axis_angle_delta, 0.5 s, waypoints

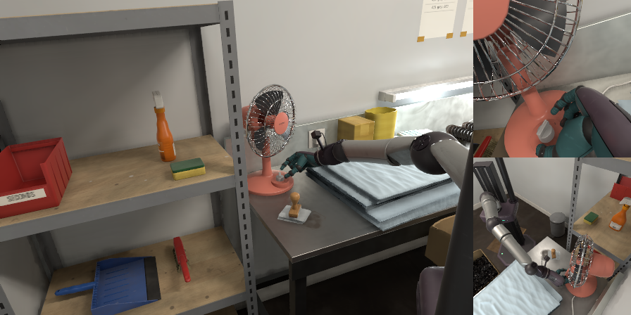R 622 598 872, -42 70 -58, 84 53 3, 34, tips 15 13 125, 15 80 125, 6 44 74, -10 40 66, -21 40 58. Camera -401 252 1382, 82 44 -38, 44 -89 -8

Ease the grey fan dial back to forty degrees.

position: 0.9 -7.4 4.1; rotation: -0.08 -0.19 0.98 0.4; gripper: 3.4; thumb: 0.0 0.0 0.0; index: 0.0 0.0 0.0; middle: 0.0 0.0 -0.1; ring: 0.0 0.0 -0.1; little: 0.0 -0.1 0.1
